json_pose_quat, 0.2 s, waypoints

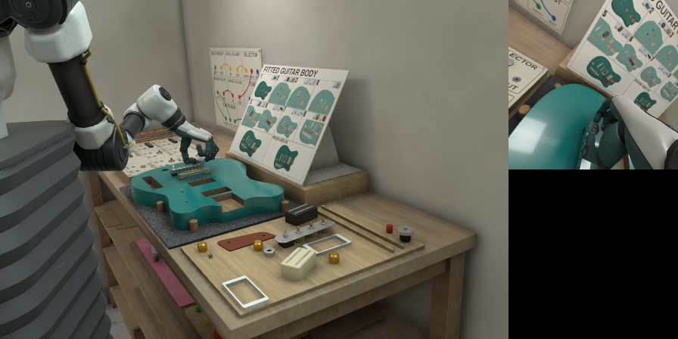R 521 -306 907, 0 0 -100, 35 -94 0, 12, tips 19 28 106, 18 66 107, 6 45 69, -10 42 62, -22 40 56. Base. Camera -728 -536 1272, 95 6 -30, 4 -100 -7
{"arm": {"position": [0.521, -0.306, 0.907], "rotation": [0.000, 0.984, 0.180, -0.001], "gripper": 0.012, "thumb": [0.019, 0.028, 0.106], "index": [0.018, 0.066, 0.107], "middle": [0.006, 0.045, 0.069], "ring": [-0.010, 0.042, 0.062], "little": [-0.022, 0.040, 0.056]}, "base": [0.000, 0.000, 0.000]}

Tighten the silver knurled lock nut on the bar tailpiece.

{"arm": {"thumb": [0.008, 0.029, 0.106], "index": [0.027, 0.065, 0.107], "middle": [0.006, 0.045, 0.068], "little": [-0.021, 0.040, 0.056]}}
